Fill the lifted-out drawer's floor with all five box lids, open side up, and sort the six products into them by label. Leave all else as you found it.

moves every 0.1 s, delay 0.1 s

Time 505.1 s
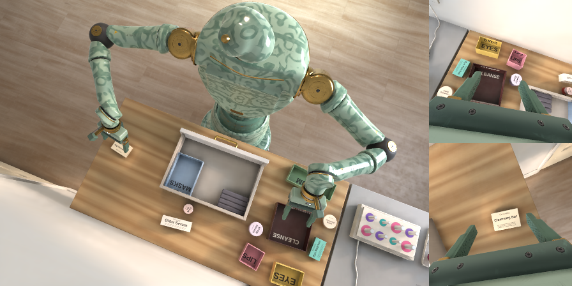C575 R393807330481594473416499555098e397741415 L572770247482576438404500527075e644752309

R498532504 L501530460499501500500
R499518502 L500531460
L500531459498501501500
R500500501 L500531460
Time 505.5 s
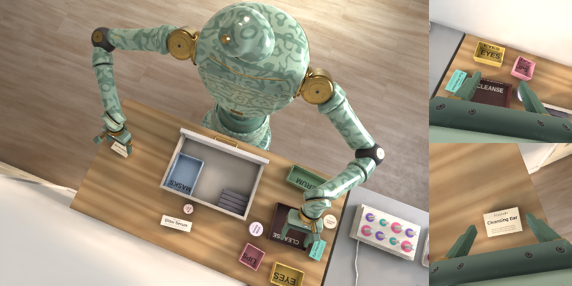C575 R392818331480594473416498554098e397746413 L572784229482576438404500529075e638760307

L501530460498501500500
L500530460
L500530460498501500500
L500530460
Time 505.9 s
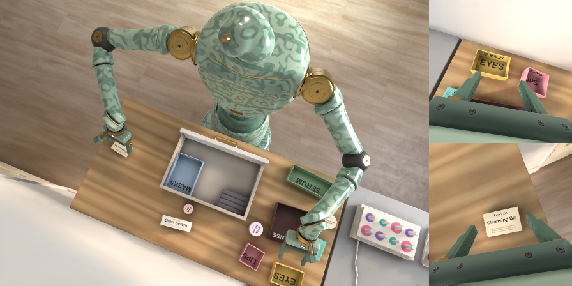C575 R392818331480594473416498554098e397746414 L573798212480576438405500530075e629767303

L501529461498501500500
L501525466
L500518474
L500509485
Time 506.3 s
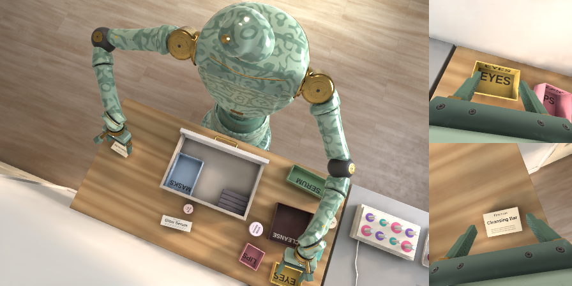C575 R392818331480594473416498554098e397746414 L573809198479575437405500532075e616770297

hold
hold
hold
hold
hold
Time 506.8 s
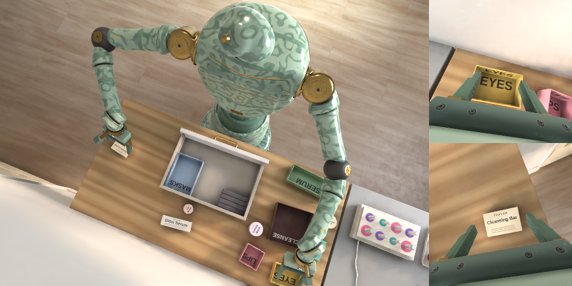C575 R392818331480594473416498554098e397746414 L573811194480575437405501531075e612770296

L501508499
L501517498
L500521498
L500519500
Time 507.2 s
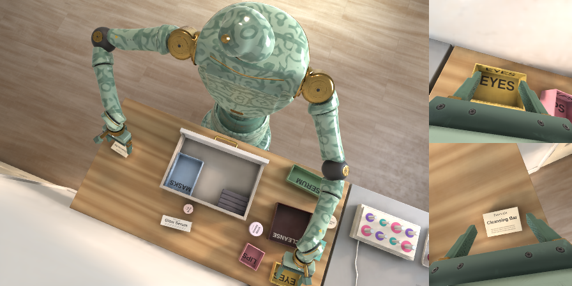C575 R392818331480594473416498555098e397746414 L573816193480575437405501531075e611771296

L500513501499500500500
L500507500499500500519
L500502500
hold
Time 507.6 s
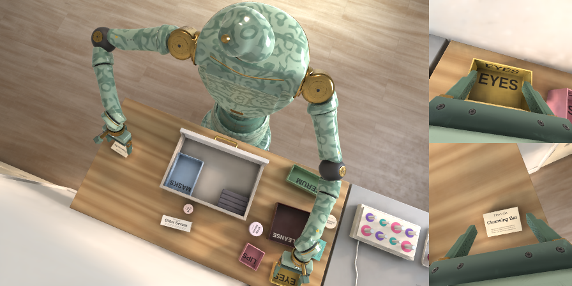C575 R392818331480594473416498554098e397746414 L573821193480574436405501531092e609773296

hold
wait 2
L499487502
L497473504
L490463511
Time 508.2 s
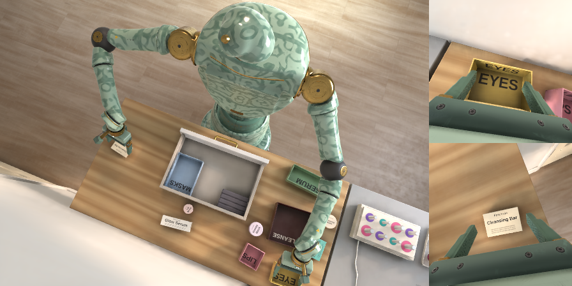C575 R392818331480594473416498554098e397746414 L573820193480574436405501531091e609772296

L482462520
L474473528
L467484535501501500500
L464493538e500511507
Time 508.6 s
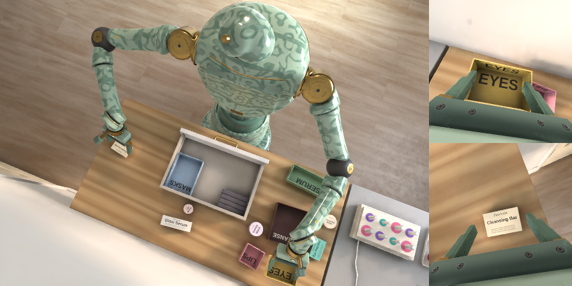C575 R392818331480594473416498554098e397746414 L566805201480574436405501531091e615771297

L464497538e496514507
L464500538500501501500
L463500540
L463499539
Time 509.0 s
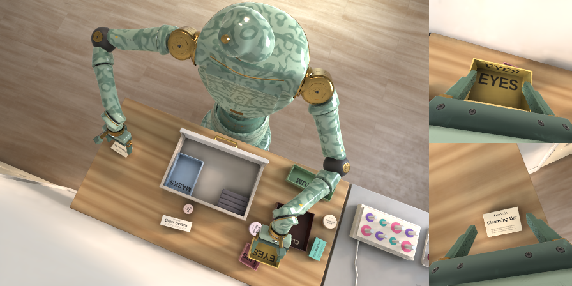C575 R392818331480594473416498554098e397746414 L550803217479574436405501532091e614776300

L463499538
L462499539501501500500
L464500539
L464499539500501500500
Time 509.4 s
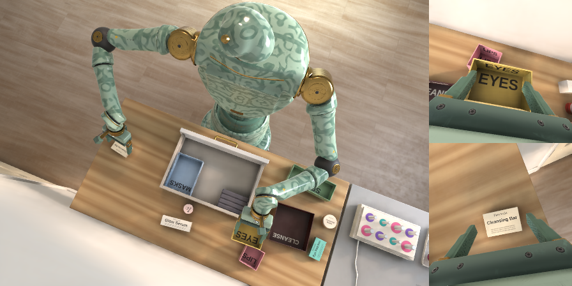C575 R392818331480594473416498555098e397746414 L532803236478574437406501533091e607781301

L464499538e471515507
L464499538e468515509
L464498538e467513509
L464499538501501500500e465513510
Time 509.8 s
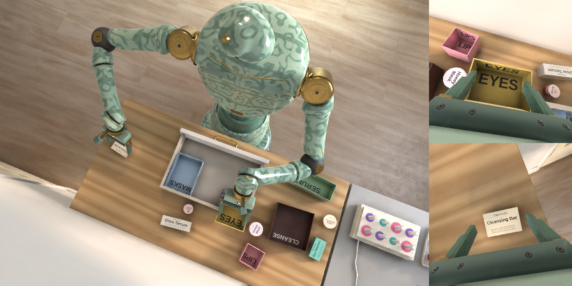C575 R392818331480594473416498555098e397746414 L516803252478574437406501534091e595787304

L465499538
L465499538500501500500
L466498537
L470498533
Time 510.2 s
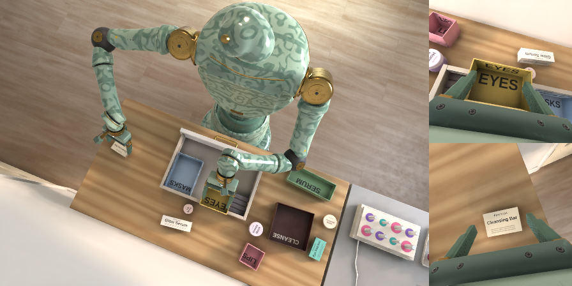C575 R392818331480594473416498554098e397746414 L500803269477574437406501535091e580792309

L476499525
L487500514
L496500505
hold
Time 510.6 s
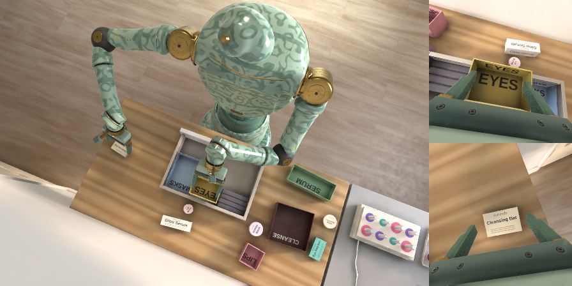C575 R392818331480594473416498554098e397746414 L491803277477574437406501535091e569794314

hold
L502503497
L502507495
L502512496
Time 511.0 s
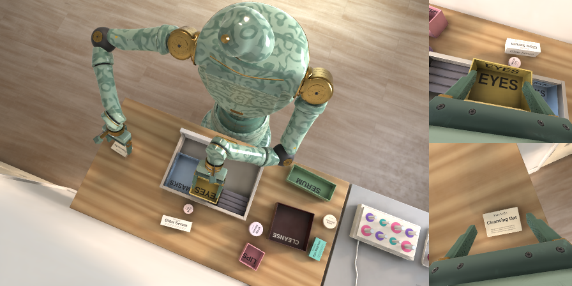C575 R392818331480594473416498554098e397746414 L492804277477574437406501535091e569794314

L501515499
L499516501
L497515502
L498516501
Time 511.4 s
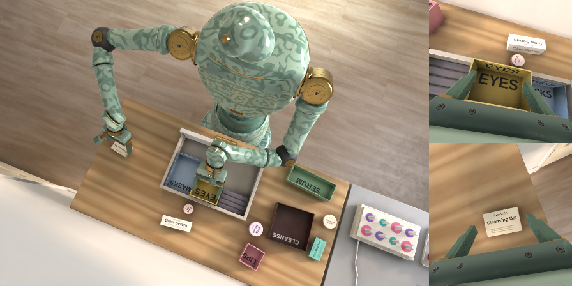C575 R392818331480594473416498554098e397746414 L492810276477574437406501535091e572794313

L499516500
L500516500
L501515500
L501512500
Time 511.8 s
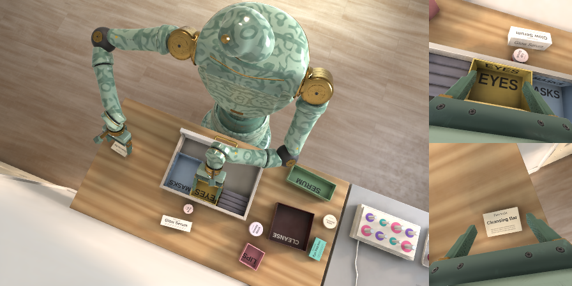C575 R392818331480594473416498554098e397746414 L491817276477574437406501535091e573795313

L501506499
L500502500
hold
hold
L500501500501500500490
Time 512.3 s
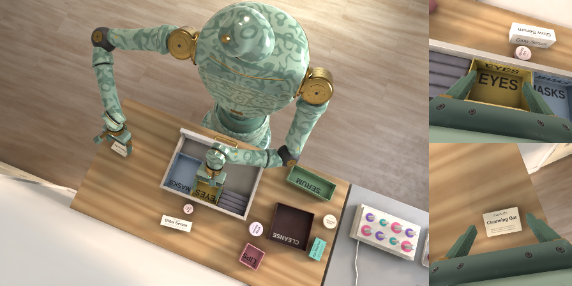C575 R392818331480594473416498555098e397746414 L491820276477574437406501535091e574795313

L500501500501500500490
L500500500500500500496
hold
hold
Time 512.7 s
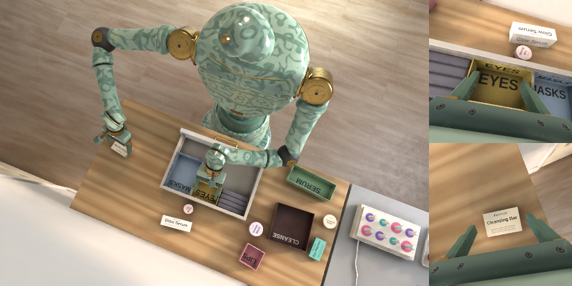C575 R392818331480594473416498554098e397746414 L491820276478574437406501535077e574795313

hold
L502492500
L503479499
L510468496501500500500
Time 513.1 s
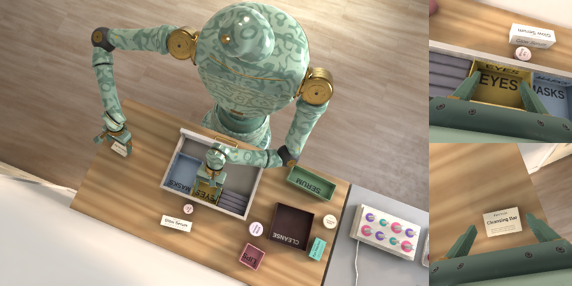C575 R392818331480594473416498554098e397746414 L492818276478574437406501535077e574795313

L522464491503500499500
L535472485504499499500
L545485481504499498500
L549497480504499498460
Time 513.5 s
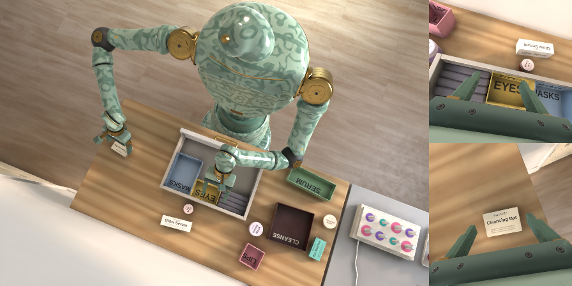C575 R392818331480594473416498554098e397746414 L503805271478577440406500535077e577794311

L550504480505498498460
L551506479505498498463
L551506479505498498500
L551505480505498497500e540491500
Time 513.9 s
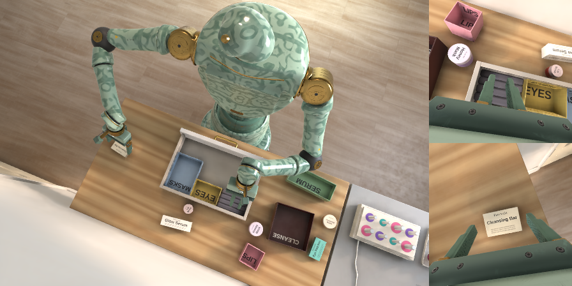C575 R392818331480594473416498554098e397746414 L525806262482582446406500533022e595792309

L550505480505499497500e538490502
L550506480506499498500e538487503
L550505479505499498500e537486504
L546505481504499498500
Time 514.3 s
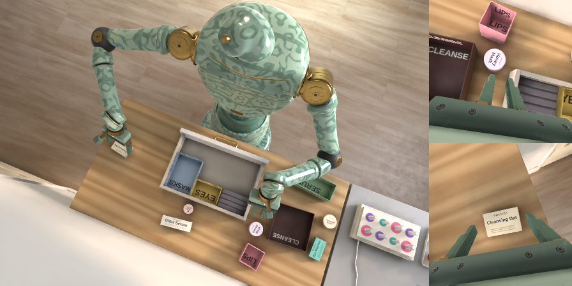C575 R392818331480594473416498554098e397746414 L544808255485586451405501531022e613788310

L538504485503499499500
L527502489502499499500
L513501495
hold
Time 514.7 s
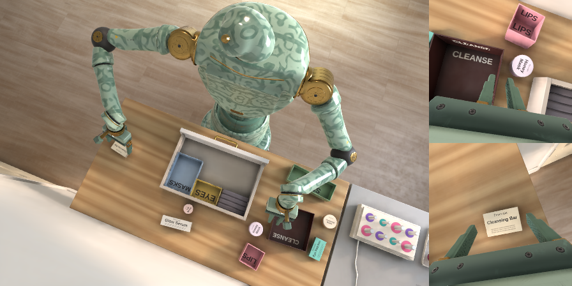C575 R392818331480594473416498554098e397746414 L560810248487589456405501530022e624782312

hold
hold
hold
L500508501
L500518502499500501500
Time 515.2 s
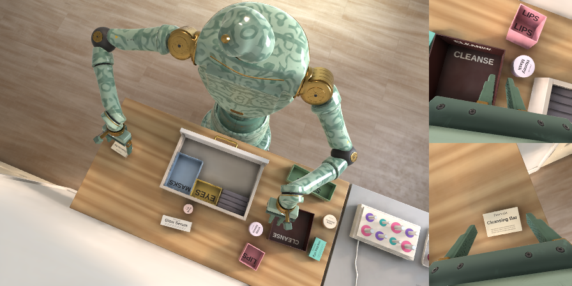C575 R392818331480594473416498554098e397746414 L561810248487589456405501530022e625782312

L501523502
L501523501
L500516500
L500508500
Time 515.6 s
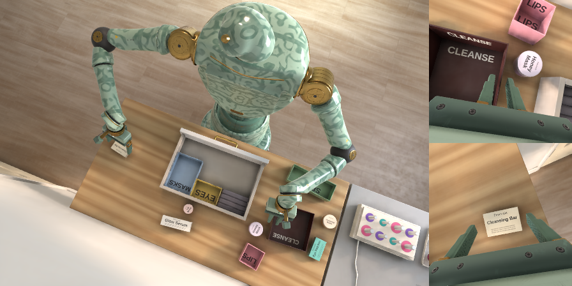C575 R392818331480594473416498554098e397746414 L561818248486588455405501530022e625785315

L500503501
hold
hold
L500499500500500500478
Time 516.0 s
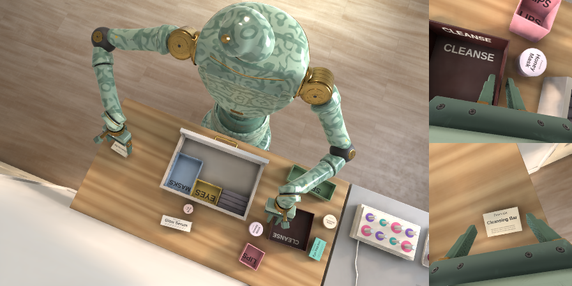C575 R392818331480594473416498554098e397746414 L561822248486588455405501530022e625786316

hold
hold
hold
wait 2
L499488501e498500498
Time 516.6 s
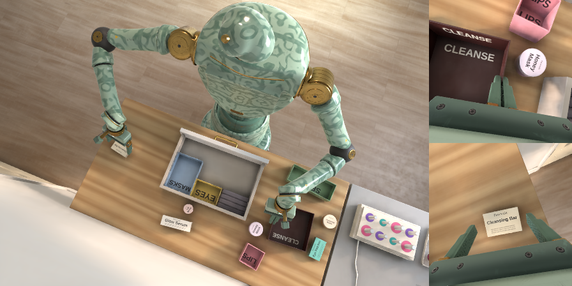C575 R392818331480594473416498554098e397746414 L561821248486588455405501530002e625786316

L497475504
L491465510
L485462516
L477469525
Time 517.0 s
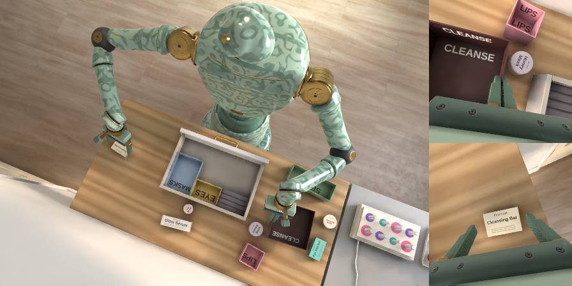C575 R392818331480594473416498554098e397746414 L558810251486588455405500530002e624784313

L470480532501501500500
L466489535e475507492
L465494536500502499500e471509493
L465496536e471508493
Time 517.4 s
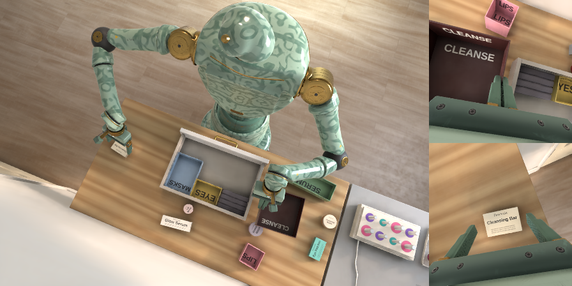C575 R392818331480594473416498555098e397746414 L545803264486588455405500531002e617784308

L465496537500501500500e469506492
L466496537501501500500e468502491
L466496536501502500500e471489482
L465496536e471475473
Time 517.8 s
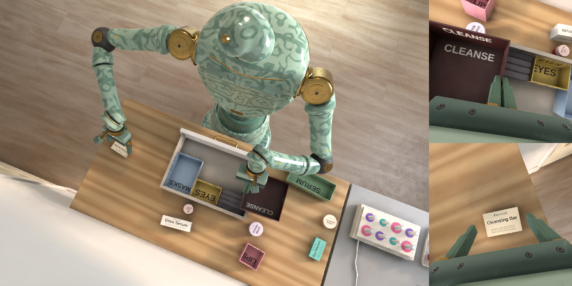C575 R392818331480594473416498555098e397746413 L532801278486588455405501532002e603786305

L466497537e467467470
L467497537501501500500e462462472
L468497536e458461477
L472497531501501500500e460467485
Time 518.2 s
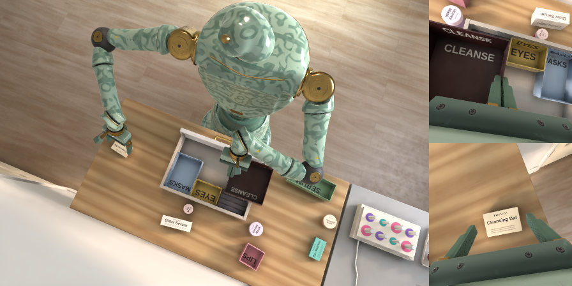C575 R392818331480594473416498555098e397746413 L515800295485588455406501534002e589774293

L479498524e467473491
L488499513e481483495
L496499504e493493499
L500499501e499499500
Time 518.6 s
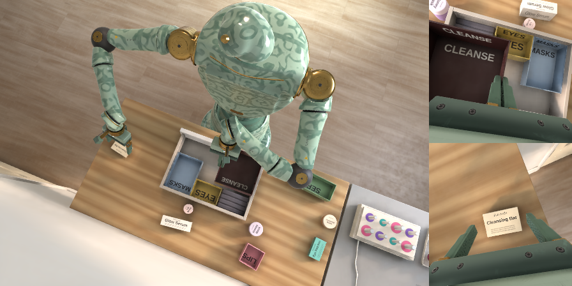C575 R392819331480594473416498554098e397746414 L507799303484588456406501534002e575762288

hold
L501500500500501499500
L501501498
L500503497499501500500
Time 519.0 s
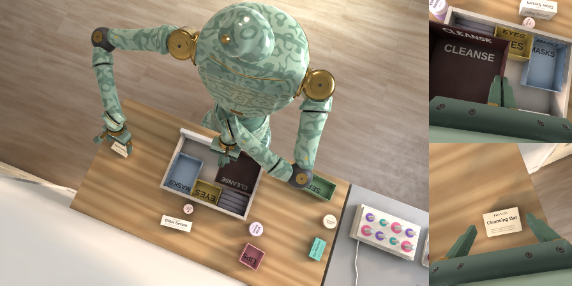C575 R392818331480594473416498554098e397746414 L507799303485589456406501535002e575762288

L500509498
L500514500
L501516502
L502516502
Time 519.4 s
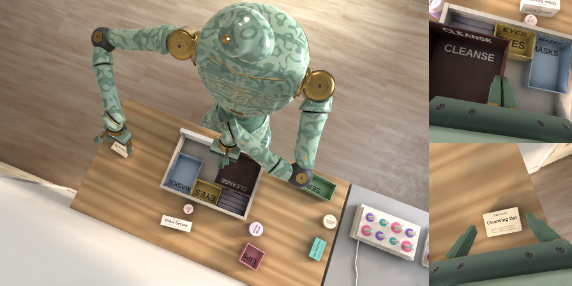C575 R392818331480594473416498554098e397746414 L507803303484588456407501536002e576766290

L502516502
L501516501e506516508
L501516500
L501516500
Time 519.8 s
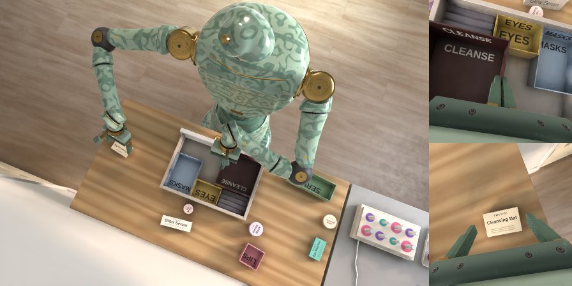C575 R392818331480594473416498555098e397746414 L507812303484588456407501536002e578772293

L501516500
L501515500
L501511500
L501507500
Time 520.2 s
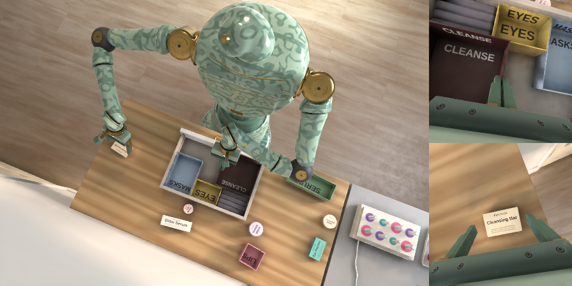C575 R392818331480594473416498554098e397746414 L508819303484588456407501536002e580777296

hold
hold
hold
L500500500500500500513
hold
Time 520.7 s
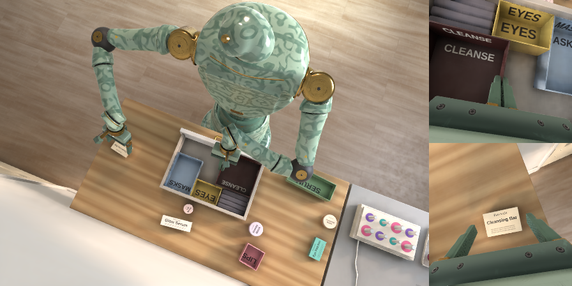C575 R392818331480594473416498554098e397746414 L508820303484588455407501536002e581778296

hold
hold
L501492500
L501478500
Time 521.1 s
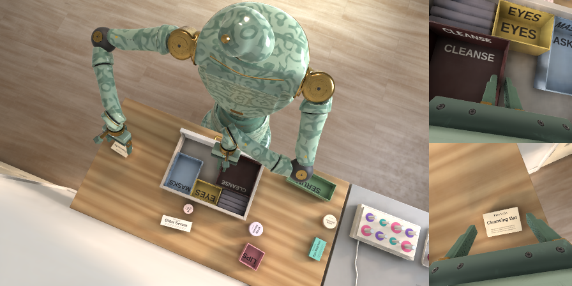C575 R392818331480594473416498554098e397746414 L508820303484588455407501536015e581778296

L507467498501497500500
L518462495501493500500
L531469491501488500500
L543487488502484500500
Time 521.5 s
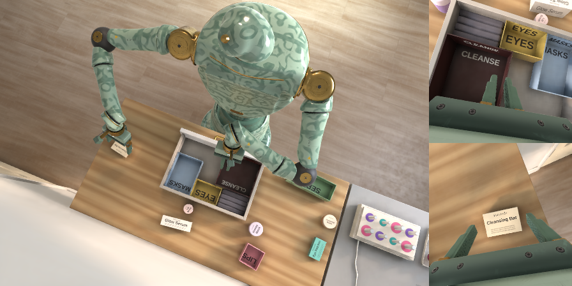C575 R392818331480594473416498554098e397746414 L511807302486588455405500531015e581769291

L550500486502481500507e540488495
L550505486502480500500e542493500
L546505487502480500500e540492502
L545505488502480500500e539492504
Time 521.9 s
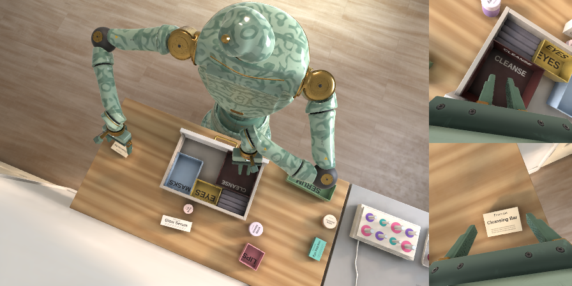C575 R392818331480594473416498554098e397746414 L533805295498590456400498502022e597763288

L543505489502481500500
L543505489502481500500
L541504490502481500500
L541504490502481500500
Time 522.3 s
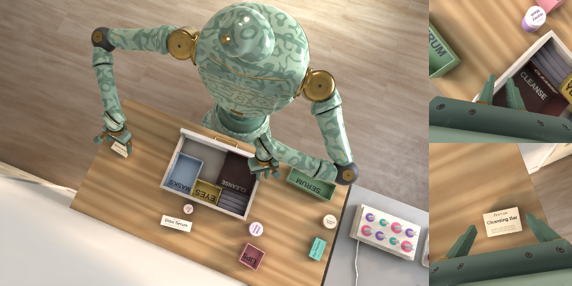C575 R392818331480594473416498554098e397746414 L552807291509591459404498474022e614759291

L541504490502481501500
L541505489502481501500
L541504489502481500500
L542504490502481500500
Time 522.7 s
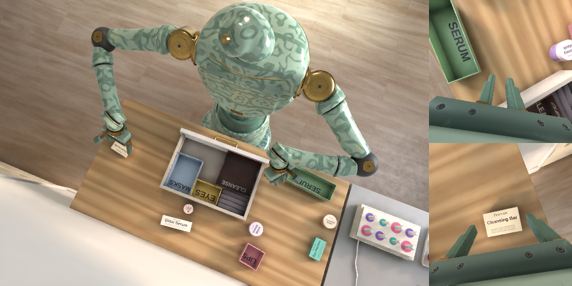C575 R392818331480594473416498554098e397746414 L570809286518592466415498447022e630755298

L543504490502481500500
L544505489502481500500
L546505488501481501500
L548505488501481501500
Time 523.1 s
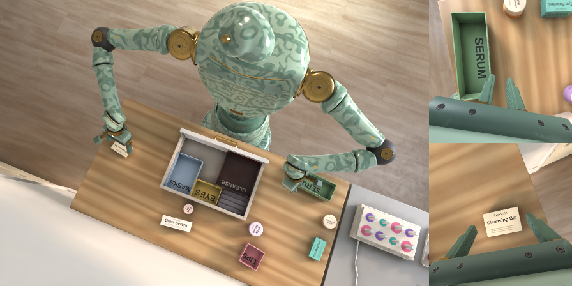C575 R392818331480594473416498554098e397746414 L586811282526593474431499428022e643750307

L546504489502483500500
L541503490502486500500
L528502493501491500500
L512501497
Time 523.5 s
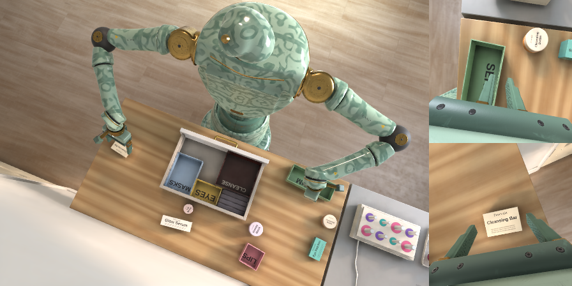C575 R392818331480594473416498554098e397746414 L608813277530594484453500412022e652743318

L503500499
hold
hold
L499508500499500500500
L499517499
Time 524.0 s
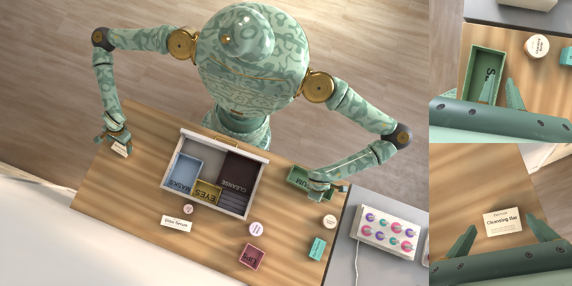C575 R392818331480594473416498554098e397746414 L609813277530594485454500411022e653743319

L499522499499500500500
L500521500
L500514501
L500507501
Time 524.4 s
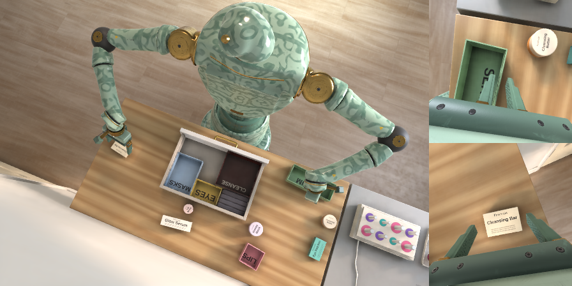C575 R392818331480594473416498554098e397746414 L609821276531594484454499411022e652746318

L500503500
hold
hold
L500499501500500500478
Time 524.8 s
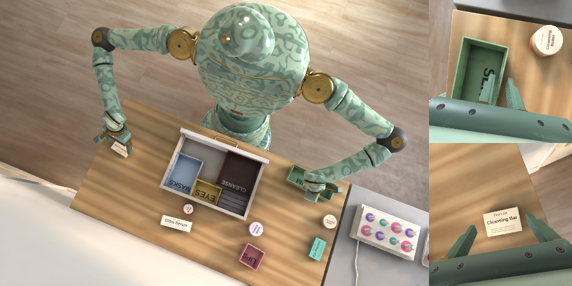C575 R392818331480594473416498554098e397746414 L609824276531594484454499411022e651747317

hold
hold
hold
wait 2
L500486500
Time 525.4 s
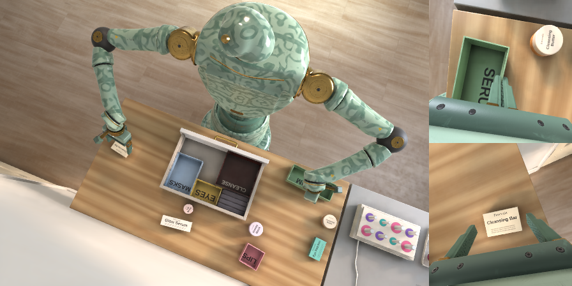C575 R392818331480594473416498554098e397746414 L609824276531594484454499411002e651747317

L500472500
L496460502
L490455504
L477460507500499500500
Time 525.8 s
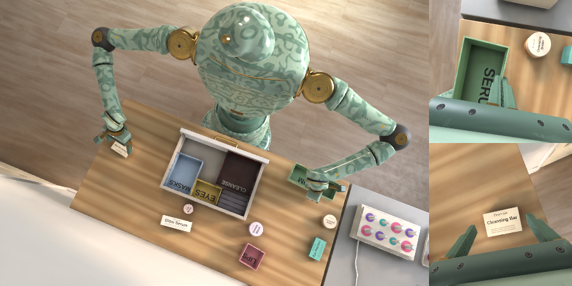C575 R392818331480594473416498554098e397746414 L608813276530594483454499411002e653743319

L466469510
L457482513501499500500
L452492515501498500500
L450498515
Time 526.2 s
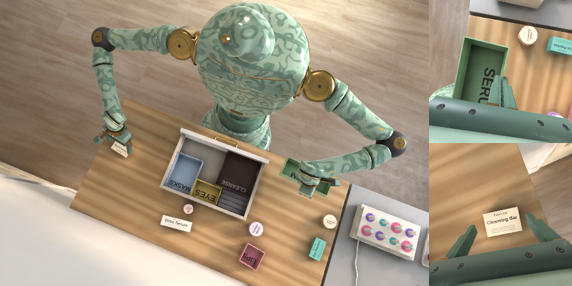C575 R392818331480594473416498555098e397746414 L597800280530594483455499411002e647744311

L450500515500499500500
L450500515500498500500
L451500515
L451501516
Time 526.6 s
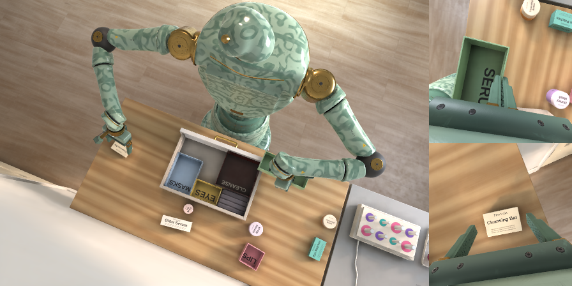C575 R392818331480594473416498555098e397746413 L575799286531594485457499410002e628746294

L450501516500498501500
L451500515
L451500515501498501500e445498489
L451501516e446501494
